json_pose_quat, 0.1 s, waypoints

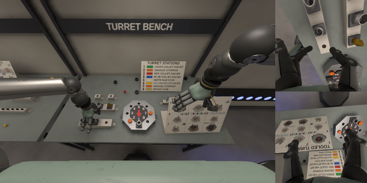R 372 -264 355, 0 0 -100, 0 100 0, 126, tips 0 -75 145, 23 74 147, 0 74 147, -23 74 147. L 403 291 143, -1 1 -100, 94 -35 -1, 48, tips 0 33 145, 23 -100 131, 0 -32 147, -23 -97 134. Base. Head 0 50. Camera 131 0 750, 64 0 -77, 0 -100 0
{"right": {"position": [0.372, -0.264, 0.355], "rotation": [0.001, 0.000, -1.000, 0.000], "gripper": 0.126, "thumb": [0.000, -0.075, 0.145], "index": [0.023, 0.074, 0.147], "middle": [0.000, 0.074, 0.147], "ring": [-0.023, 0.074, 0.147]}, "left": {"position": [0.403, 0.291, 0.143], "rotation": [0.005, -0.823, -0.568, 0.001], "gripper": 0.048, "thumb": [0.000, 0.033, 0.145], "index": [0.023, -0.100, 0.131], "middle": [0.000, -0.032, 0.147], "ring": [-0.023, -0.097, 0.134]}, "base": [0.000, 0.000, 0.000], "head": [0.000, 0.873]}

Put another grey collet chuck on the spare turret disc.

{"right": {"position": [0.372, -0.263, 0.355], "rotation": [0.000, 0.000, -1.000, 0.000]}, "left": {"position": [0.406, 0.330, 0.119], "rotation": [0.006, -0.804, -0.594, 0.001], "thumb": [0.000, 0.034, 0.145], "index": [0.023, -0.103, 0.129], "ring": [-0.023, -0.101, 0.130]}, "base": [0.001, 0.001, 0.000], "head": [0.012, 0.855]}
